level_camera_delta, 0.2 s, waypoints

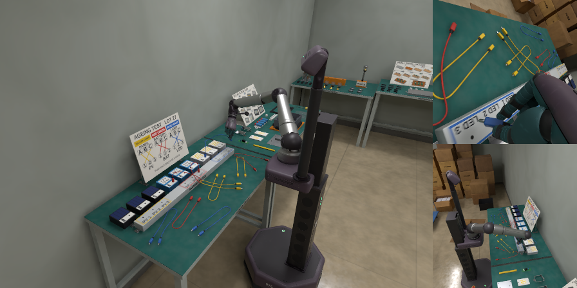R 100 894 1773, -22 98 -1, 2 -1 -100, 1, tips 14 34 126, 17 56 127, 6 45 63, -10 43 56, -22 42 51. Base. Camera 1040, 0 47 88, 100 0 0

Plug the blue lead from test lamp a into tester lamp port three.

R472519504499488525499t502517495i501487496m500500501r500499500l500500500 B500500500
